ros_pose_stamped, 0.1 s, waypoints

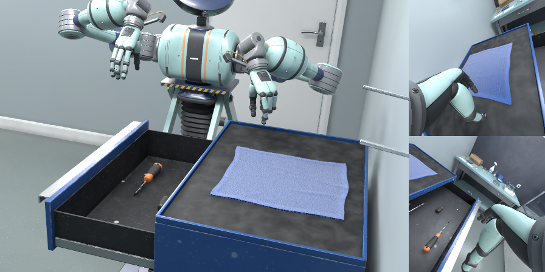R 517 -89 341, 0 0 -100, 100 0 0, 96, tips 15 -12 123, 21 106 124, 4 106 125, -13 107 122. L 537 339 262, -1 1 -100, -76 -65 0, 29, tips 15 -16 124, 15 -77 125, 6 -44 75, -10 -40 66. Camera 1979 574 779, -89 -25 -38, -29 96 6
right_pose: {position: {x: 0.5169, y: -0.0885, z: 0.3411}, orientation: {x: 0.707, y: 0.707, z: -0.001, w: 0.001}}
right_gripper: {position: 0.0960}
right_thumb: {thumb_x: 0.0149, thumb_y: -0.0120, thumb_z: 0.1231}
right_index: {index_x: 0.0211, index_y: 0.1056, index_z: 0.1242}
right_middle: {middle_x: 0.0039, middle_y: 0.1063, middle_z: 0.1253}
right_ring: {ring_x: -0.0126, ring_y: 0.1067, ring_z: 0.1216}
left_pose: {position: {x: 0.5368, y: 0.3394, z: 0.2621}, orientation: {x: -0.909, y: 0.416, z: 0.006, w: 0.003}}
left_gripper: {position: 0.0294}
left_thumb: {thumb_x: 0.0152, thumb_y: -0.0159, thumb_z: 0.1243}
left_index: {index_x: 0.0154, index_y: -0.0767, index_z: 0.1252}
left_middle: {middle_x: 0.0059, middle_y: -0.0439, middle_z: 0.0747}
left_ring: {ring_x: -0.0097, ring_y: -0.0397, ring_z: 0.0658}

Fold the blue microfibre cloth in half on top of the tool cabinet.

right_pose: {position: {x: 0.5167, y: -0.0878, z: 0.3421}, orientation: {x: 0.707, y: 0.707, z: 0.000, w: 0.001}}
left_pose: {position: {x: 0.5464, y: 0.3336, z: 0.2572}, orientation: {x: -0.919, y: 0.395, z: 0.003, w: 0.006}}
left_gripper: {position: 0.0232}
left_thumb: {thumb_x: 0.0153, thumb_y: -0.0218, thumb_z: 0.1242}
left_index: {index_x: 0.0154, index_y: -0.0711, index_z: 0.1250}
left_middle: {middle_x: 0.0060, middle_y: -0.0439, middle_z: 0.0732}
left_ring: {ring_x: -0.0097, ring_y: -0.0407, ring_z: 0.0658}
